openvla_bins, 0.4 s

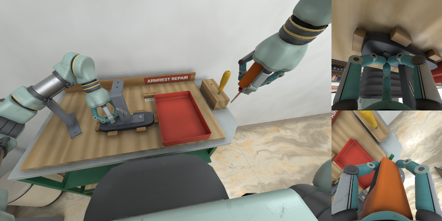R 265 -86 369, 4 43 90, 49 78 -39, 41, tips 0 -28 145, 28 16 146, -23 12 146. L -236 47 512, 25 84 48, 38 -54 75, 7, tips 0 12 132, 9 -6 132, -10 -6 132. Base. Head -8 48. Camera 1317, 0 -67 -75

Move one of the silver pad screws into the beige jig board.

128 128 128 128 128 128 47 128 128 128 128 128 128 128 128 128 128 123 123 118 134 123 8 128 128 128 128 128 128 128 128 128 128 128 128 128 128
